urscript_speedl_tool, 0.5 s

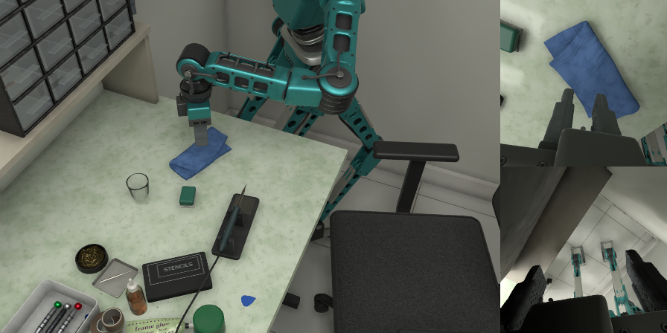R -310 677 1207, 0 100 0, -36 0 93, 94. L -121 870 924, 0 100 0, -15 0 99, 24. Camera 1710, 0 73 69, 100 1 0

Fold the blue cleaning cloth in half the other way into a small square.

speedl(in_tool([0.000, 0.000, 0.000, 0.00, 0.00, 0.00]), a=5) # right
rq_move(0) # right
speedl(in_tool([-0.052, 0.026, 0.020, -0.01, 0.01, -1.13]), a=5) # left
rq_move(189) # left
